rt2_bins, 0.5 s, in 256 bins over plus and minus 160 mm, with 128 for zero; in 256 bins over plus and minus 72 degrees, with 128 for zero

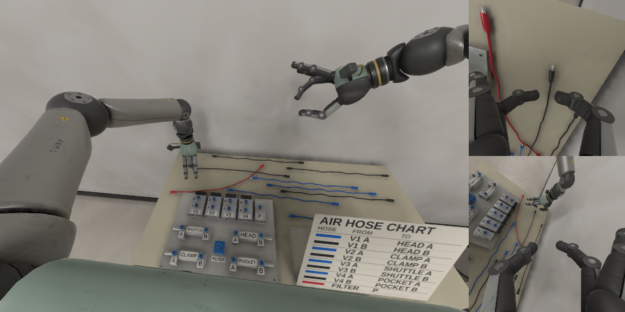R 557 -146 1312, 19 76 -62, 74 30 60, 30, tips 0 -25 145, 23 103 129, 0 23 146, -23 103 129. L 608 269 920, -7 -1 -100, 98 18 -7, 22, tips 0 21 129, 23 -98 133, 0 -19 131, -23 -98 133. Base. Head 6 49. Camera 133 7 1555, 65 7 -76, 10 -99 0

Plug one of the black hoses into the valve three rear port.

0 128 128 128 128 128 128 194 128 128 128 128 128 128 128 128 128 128 128 128 129 132 111 128 128 127 211 128 128 128 128 128 128 128 128 128 128 128 128 128 128 128 128 128
